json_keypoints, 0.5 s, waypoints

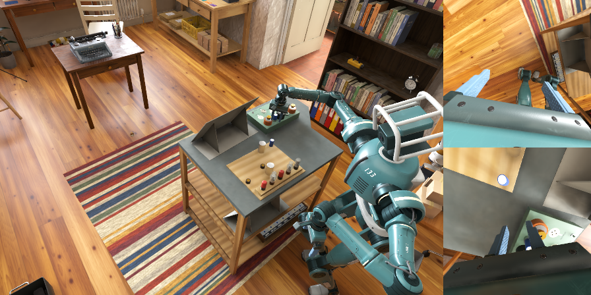R 388 -573 149, 0 0 -100, 94 -33 0, 37. L 367 271 208, 0 1 -100, 0 -100 -1, 110. Base. Camera 770 847 1282, -3 -71 -70, -100 -1 5
{"right": {"points": [387.4, -572.5, 268.5, 360.9, -563.0, 148.4, 414.8, -582.1, 148.6]}, "left": {"points": [366.9, 270.0, 327.8, 366.4, 205.6, 207.5, 366.6, 335.6, 208.2]}, "base": [0.0, 0.0, 0.000]}

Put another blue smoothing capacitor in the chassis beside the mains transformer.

{"right": {"points": [404.7, -481.9, 228.7, 377.8, -471.2, 108.7, 431.6, -490.6, 108.6]}, "left": {"points": [367.1, 270.9, 327.7, 366.8, 205.9, 207.8, 366.3, 335.8, 207.7]}, "base": [-0.2, -0.5, 0.001]}
